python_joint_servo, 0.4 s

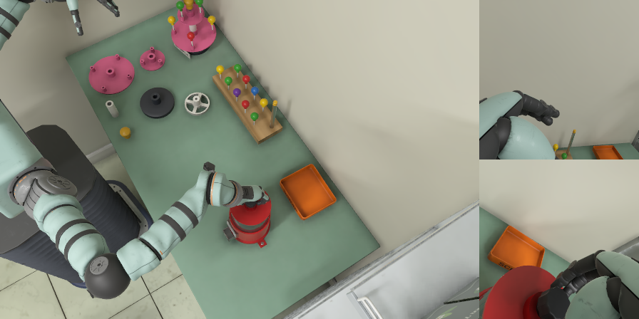R joints 41 114 -40 104 101 -66 70, 444 -544 236, -2 0 -100, 85 -53 -2, 32, tips 11 18 104, 18 63 105, 3 63 105. L joints 94 44 -23 113 -134 97 -105, 405 -27 524, -6 -85 -53, -100 8 -2, 81, tips 13 10 103, 18 -89 104, 3 -89 105. Torso joints 266. Camera 201 -787 1335, 25 30 -92, 75 -66 0
right.servo_j([0.713, 1.985, -0.703, 1.807, 1.757, -1.146, 1.215])
right.gripper.move(0.032)
right.move_thumb(0.011, 0.018, 0.104)
right.move_index(0.018, 0.063, 0.105)
right.move_middle(0.003, 0.063, 0.105)
left.servo_j([1.635, 0.764, -0.404, 1.971, -2.335, 1.697, -1.837])
left.gripper.move(0.081)
left.move_thumb(0.013, 0.010, 0.103)
left.move_index(0.018, -0.089, 0.104)
left.move_middle(0.003, -0.089, 0.105)
torso.move(0.266)

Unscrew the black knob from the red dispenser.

right.servo_j([1.011, 1.651, -0.776, 1.708, 1.910, -2.244, 2.544])
right.gripper.move(0.026)
right.move_thumb(0.012, 0.020, 0.105)
right.move_index(0.018, 0.059, 0.106)
right.move_middle(0.004, 0.059, 0.106)
left.servo_j([1.630, 0.765, -0.403, 1.974, -2.335, 1.696, -1.837])
torso.move(0.268)
